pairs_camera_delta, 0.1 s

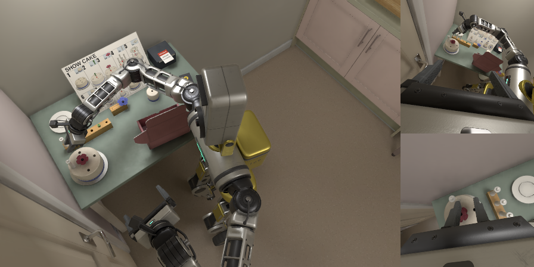R -549 53 1279, -52 59 62, -44 -80 40, 30. L -158 200 865, -47 -35 81, 73 -67 14, 110. Base. Camera 1360, 2 -45 -89

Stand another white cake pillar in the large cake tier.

R: position x=+1 y=-47 z=+30 rotation rx=+0.9 ry=+1.8 rz=-0.3 | L: position x=+0 y=+0 z=+0 | base forward=+0 left=+0 turn_left=+0.0
